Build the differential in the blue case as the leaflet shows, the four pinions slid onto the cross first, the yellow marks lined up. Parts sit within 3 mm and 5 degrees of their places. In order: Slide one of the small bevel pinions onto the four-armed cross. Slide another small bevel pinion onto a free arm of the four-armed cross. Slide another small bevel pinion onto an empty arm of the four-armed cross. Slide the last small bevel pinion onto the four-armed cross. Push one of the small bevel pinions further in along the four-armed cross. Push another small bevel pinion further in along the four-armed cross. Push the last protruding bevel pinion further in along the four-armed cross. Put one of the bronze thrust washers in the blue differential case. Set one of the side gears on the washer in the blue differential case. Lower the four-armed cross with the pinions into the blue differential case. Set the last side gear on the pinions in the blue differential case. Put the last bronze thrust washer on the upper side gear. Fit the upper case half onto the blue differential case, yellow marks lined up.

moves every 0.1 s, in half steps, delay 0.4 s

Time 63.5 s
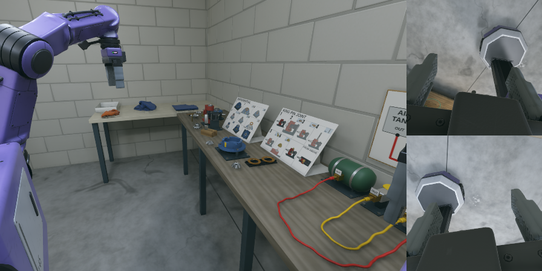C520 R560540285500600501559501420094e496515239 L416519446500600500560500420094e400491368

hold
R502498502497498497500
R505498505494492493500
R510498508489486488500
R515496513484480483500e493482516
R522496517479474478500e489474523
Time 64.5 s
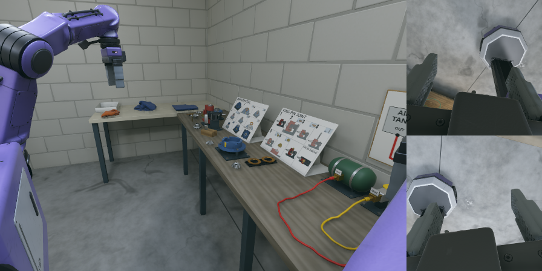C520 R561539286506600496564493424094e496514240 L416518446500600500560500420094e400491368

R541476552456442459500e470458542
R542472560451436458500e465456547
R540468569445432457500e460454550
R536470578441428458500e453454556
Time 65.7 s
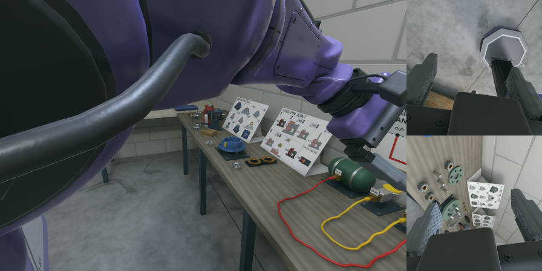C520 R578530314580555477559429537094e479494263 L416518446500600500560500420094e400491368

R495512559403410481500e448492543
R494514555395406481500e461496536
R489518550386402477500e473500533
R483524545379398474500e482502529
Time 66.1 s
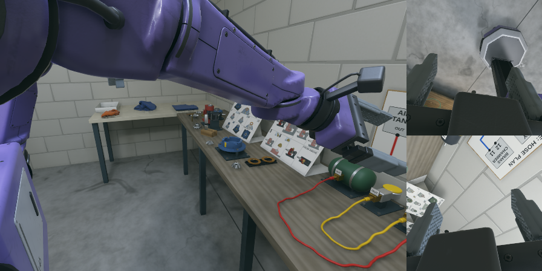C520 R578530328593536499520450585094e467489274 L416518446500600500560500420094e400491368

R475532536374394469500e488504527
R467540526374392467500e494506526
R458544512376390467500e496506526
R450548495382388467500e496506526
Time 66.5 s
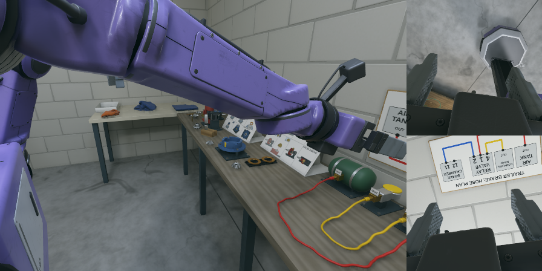C520 R577532338590533529468506594094e459488280 L416518446500600500560500420094e400491369

R443552476387388470500e496506526
R439552458392388475500e498508525
R436550445399390480500e498508525
R435546433407392486500e497508523
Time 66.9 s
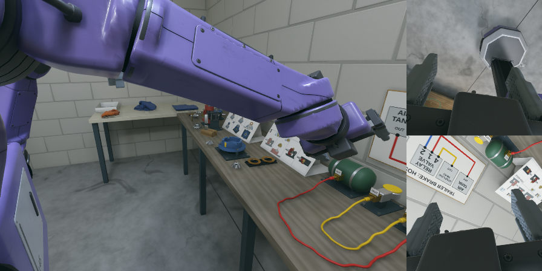C520 R572538343572547550433567533094e458489285 L416518446500600500560500420094e400492369

R435538422414398493500e497508523
R436530416423402497500e497508521
R439520413431408501500e496506519
R441514413438414506500e498506517
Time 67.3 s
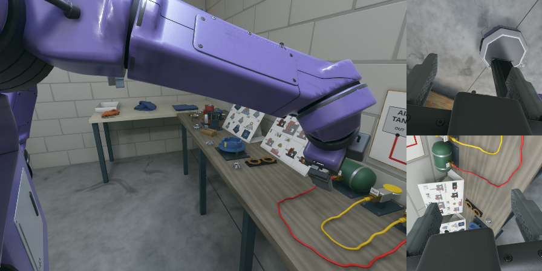C520 R563546338549571551453571448094e456490289 L416518446500600500560500420094e400491368

R446506414445422510500e500506516
R449500419452430513500e499506515
R455496426458440516500e499506513
R461492435465448516500e500506510
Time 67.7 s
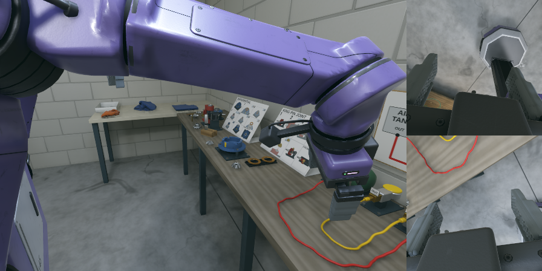C520 R553552325527590535499537407094e455491292 L416518446500600500560500420094e400491369

R467492444473456514500e500504510
R473490455478466513500e500504508
R480492466484474510500e499502506
R487494478489484507500
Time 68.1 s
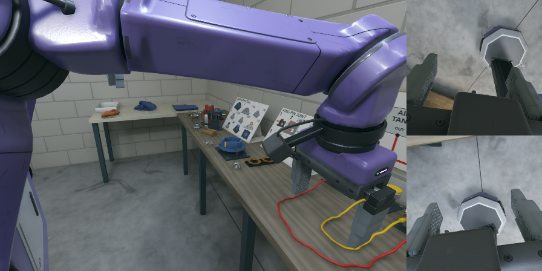C520 R544552311511598516538510408094e455492295 L416518446500600500560500420094e400491368

R493496487493490504500
hold
hold
hold
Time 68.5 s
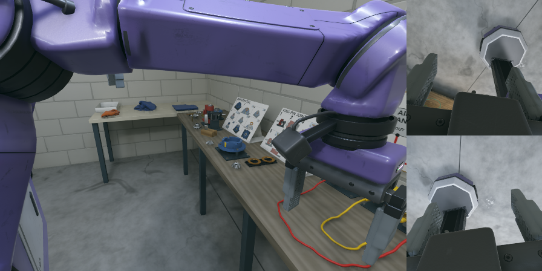C520 R539551303502600503557501418094e455492296 L416518446500600500560500420094e400491369

hold
Re502492481
Re504486464
R500500500
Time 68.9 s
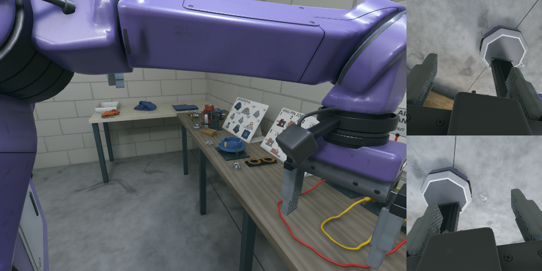C520 R538550301500600500560500420094e455492296 L416518446500600500560500420094e400491368

hold
hold
hold
hold
B508500500
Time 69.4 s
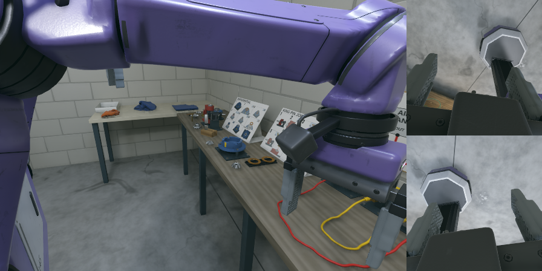C520 R538550301500600500560500420094e455491292 L416518446500600500560500420094e400491369

B523500500
B539500500
B549500500
B550500500
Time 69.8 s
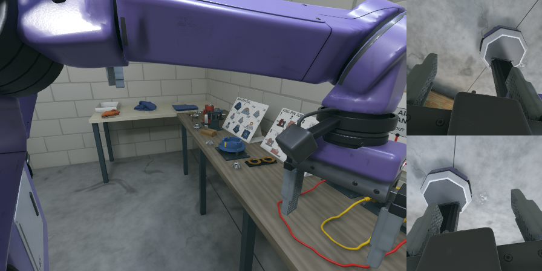C520 R538550301500600500560500420094e455491292 L416518446500600500560500420094e400491369

B542500500
B526500500
B510500502
B505500506
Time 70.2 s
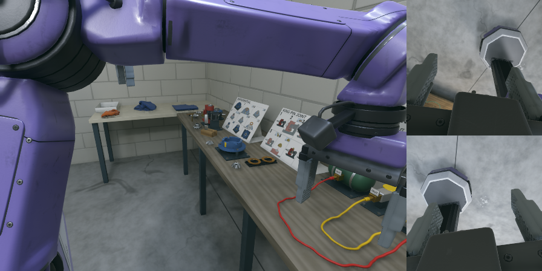C520 R549550309500600500560500420094e466491300 L427518454500600500560500420094e411491377

B509500514
B517500523
R511506512 L511508512 B525501532
B532501540
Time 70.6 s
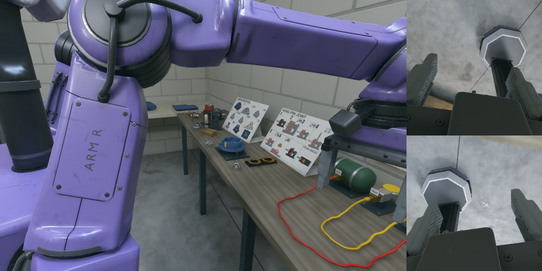C520 R561551318499600499560500420094e476491308 L439519463499600499560500420094e421492384

R501502506 L499502504 B538502547
R496498501 B543502554
B548503560
B552503565
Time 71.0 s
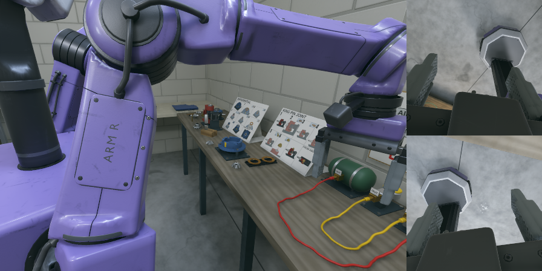C520 R564550330500600500565500424094e482491315 L434518466500600500565500424094e422491389

R502502508 L501502506 B556504571
L499502504 B560504575
B563505578
B565505581
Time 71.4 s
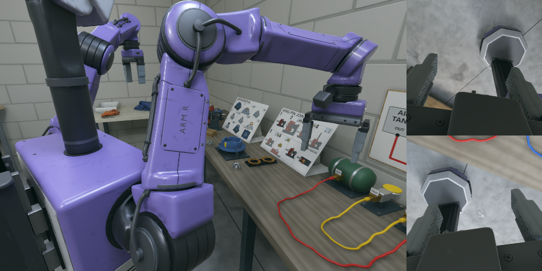C520 R574550365500600500576500435094e495491338 L423518479500600500576500435094e424491401

B567505583
B567505583
B567506584
B567506584
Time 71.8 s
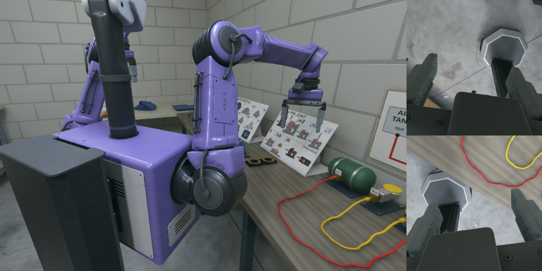C520 R579551417500600500588500453094e507491373 L407518495500600500588500453094e424491418

B566505581
B563505577
B560505576
B557505572
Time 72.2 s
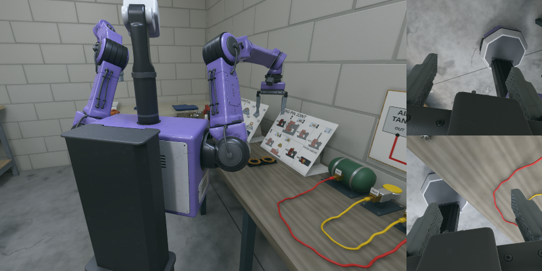C520 R570551475500600500597500477094e512491414 L384518508500600500597500477094e420491438

B554504565
B549504559
B544503553
B538503547
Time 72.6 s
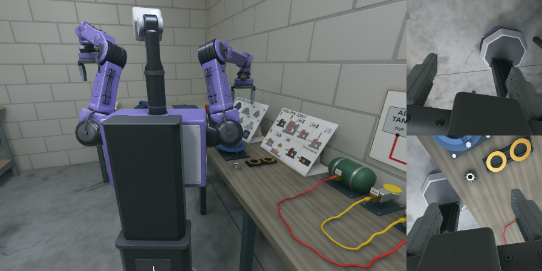C520 R548551527500600500600500501094e506491454 L360518515500600500600500500094e412491455

R503498493 B533502538
L503498495 B526502531
R503498495 B520501521
L504498499 B513501514
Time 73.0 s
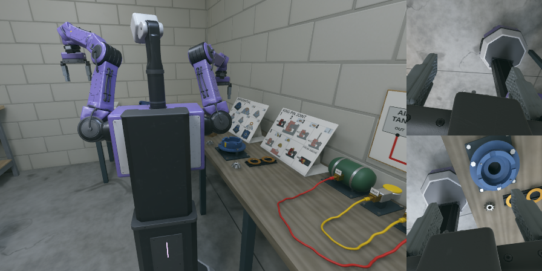C520 R523551563500600500598500519094e495491483 L340518516500600500598500519094e402491466

R505498497 B506501506
L504498499
hold
hold
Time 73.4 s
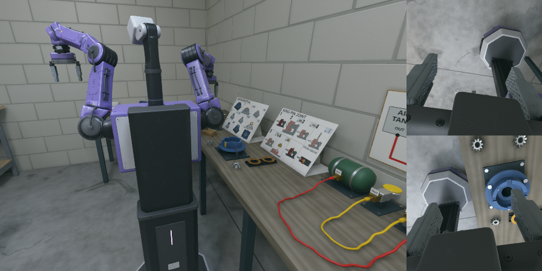C520 R506551580501600500596500529094e487491498 L329519515500600500596500529094e396491472

hold
hold
hold
hold
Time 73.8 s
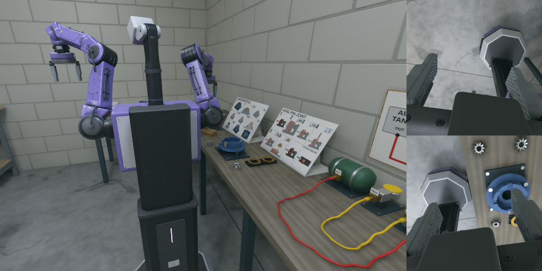C520 R506551581500600500595500530094e487491500 L329518515500600500596500529094e396491473

hold
hold
hold
R507512486496510499500 B500500500
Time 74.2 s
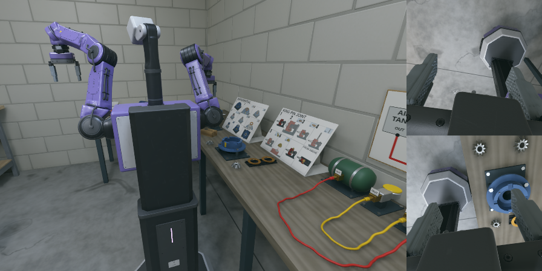C520 R505551582500600500595500530094e486491500 L328518515500600500595500530094e396491473

R516524470491520498500
R526536451485532497500
R529544440483540498500
R531548436479544499500
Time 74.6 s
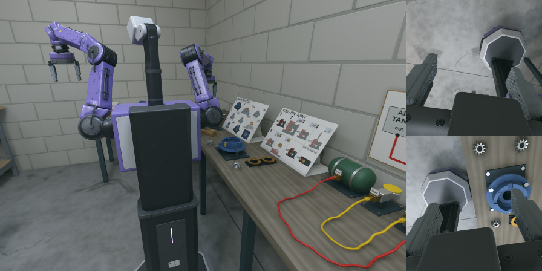C520 R505551582500600500595500530094e486491500 L328518515500600500595500530094e396491473

R530550434479544499500
R532550433479544499500
R530550434480544501497e491504506
R530550434478546503500
